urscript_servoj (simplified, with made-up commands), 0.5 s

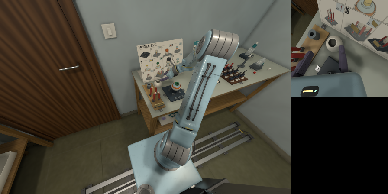R joints 46 34 11 104 -107 -58 -106, 559 -214 102, 54 49 -68, 67 -74 -1, 72. Torso joints 460. Base. Camera 11 158 601, 59 -22 -78, -35 -94 0
servoj([0.7978, 0.5931, 0.1864, 1.8227, -1.8641, -1.0084, -1.8536])
rq_move(0)
set_torso([0.460])
set_base([0.000, 0.000, 0.0000])

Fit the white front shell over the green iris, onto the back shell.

servoj([0.7453, 0.7157, 0.1939, 1.7139, -1.9093, -1.0406, -1.8739])
